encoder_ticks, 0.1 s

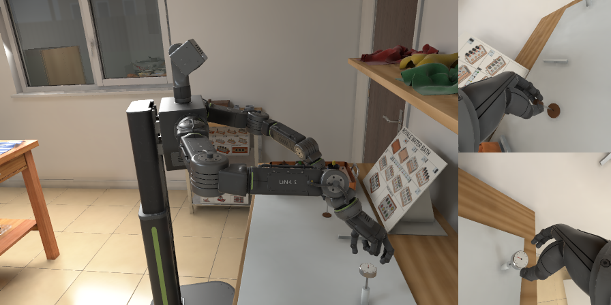R joints 89 90 -94 81 67 -55 41, 466 -650 166, 0 0 -100, 75 -66 0, 52, tips 12 7 104, 20 71 106, 5 72 105, -8 33 55, -18 33 50. L joints 77 -11 -93 57 62 -49 31, 548 -219 83, 0 0 -100, -69 72 0, 6, tips 13 -29 105, 21 -46 105, 5 -49 106, -8 -33 50, -18 -34 45. Torso joints 751. Base. Camera 61 -1298 709, 11 93 -35, 99 -14 -6
3065,3071,976,2966,2816,1425,2510,52,12,7,104,20,71,106,5,72,105,-8,33,55,-18,33,50,2928,1920,984,2693,2756,1494,2396,6,13,-29,105,21,-46,105,5,-49,106,-8,-33,50,-18,-34,45,751,0,0,2048

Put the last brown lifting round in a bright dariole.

3065,3071,976,2966,2816,1425,2510,52,13,7,104,20,71,106,5,72,105,-8,33,55,-17,33,50,2931,1919,987,2692,2760,1491,2393,0,14,-37,102,20,-41,104,5,-44,104,-8,-34,48,-17,-34,45,751,0,0,2048
